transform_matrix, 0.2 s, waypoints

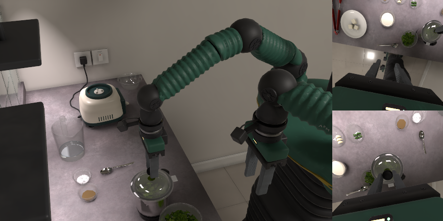R 585 -35 1095, 0 -1 -100, 5 -100 1, 33. L 388 214 1244, -1 -3 -100, 2 -100 3, 48. Camera 746 718 1846, -21 -79 -57, -97 26 0
right matrix: 0.999 0.049 -0.004 0.585 0.049 -0.999 -0.005 -0.035 -0.004 0.005 -1.000 1.095; gripper: 0.033
left matrix: 1.000 0.017 -0.006 0.388 0.017 -1.000 -0.025 0.214 -0.006 0.025 -1.000 1.244; gripper: 0.048

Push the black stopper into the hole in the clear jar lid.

right matrix: 0.999 0.051 -0.003 0.586 0.051 -0.999 -0.002 -0.035 -0.003 0.002 -1.000 1.087; gripper: 0.001
left matrix: 1.000 -0.001 -0.001 0.386 -0.001 -1.000 -0.001 0.217 -0.001 0.001 -1.000 1.246
